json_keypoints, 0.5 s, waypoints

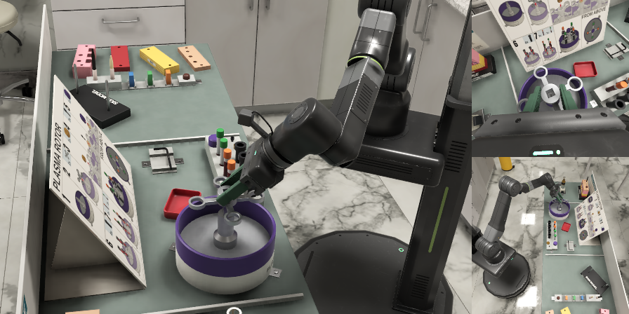R 279 679 178, 65 11 -75, 18 -98 0, 37. Base. Camera -34 1623 932, 25 -79 -56, -95 -32 4
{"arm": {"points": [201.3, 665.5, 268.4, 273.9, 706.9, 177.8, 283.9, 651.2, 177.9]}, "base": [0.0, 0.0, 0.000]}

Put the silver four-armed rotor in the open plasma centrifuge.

{"arm": {"points": [199.6, 664.5, 254.1, 274.8, 700.7, 165.1, 282.5, 656.8, 164.9]}, "base": [-0.2, 0.0, 0.000]}
